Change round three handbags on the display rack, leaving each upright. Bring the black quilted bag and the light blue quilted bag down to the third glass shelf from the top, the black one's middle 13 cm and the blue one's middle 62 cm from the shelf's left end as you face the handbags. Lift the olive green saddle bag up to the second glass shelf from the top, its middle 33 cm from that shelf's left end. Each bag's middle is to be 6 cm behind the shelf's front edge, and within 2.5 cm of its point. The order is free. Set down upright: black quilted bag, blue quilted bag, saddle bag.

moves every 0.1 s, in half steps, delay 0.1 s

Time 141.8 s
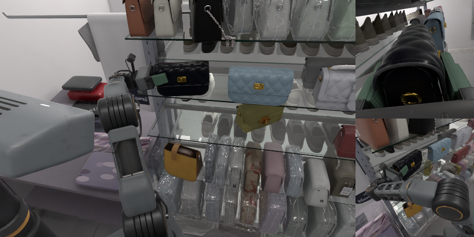C540 R482611456598482495495500400063e453598381

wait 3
R500498500
R500494500
R500488500
R500484500
R500484500
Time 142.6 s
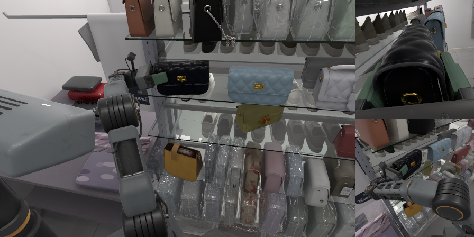C540 R482610456598483495495500400063e453598380

R500486500
R501490498
hold
R500498500
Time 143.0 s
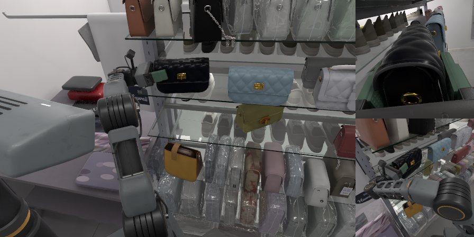C540 R482608456598482495495500400063e453597380

hold
R501498496
R504492476
R506484454501498498500
R509480430
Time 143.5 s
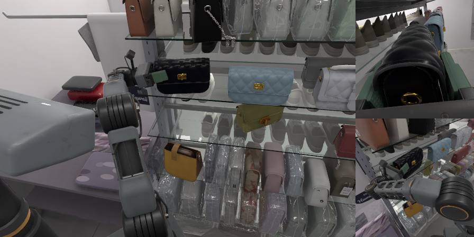C540 R483607453598482496495500400063e454596378

R513482416501498498500
R515492409501498498500
R513508406501498498500
R510530420500498500500
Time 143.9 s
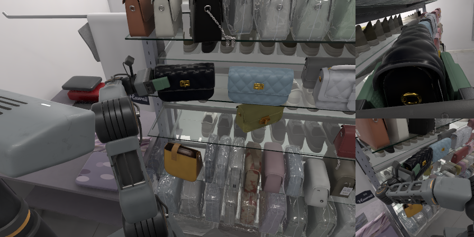C540 R485605435598482498498500400063e457588362

R506550439500496500500
R501576459
R495594474501498498500
R490600491
